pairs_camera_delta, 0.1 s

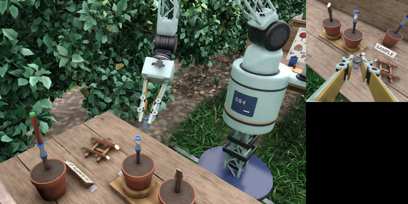R -25 61 949, -24 93 -28, -96 -19 19, 23. Base. Camera 698, 2 -86 -51

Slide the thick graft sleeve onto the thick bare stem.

position x=+15 y=-7 z=-57 rotation rx=-0.2 ry=-0.5 rz=+0.5 grip=-5 | base forward=+0 left=+0 turn_left=+0.0
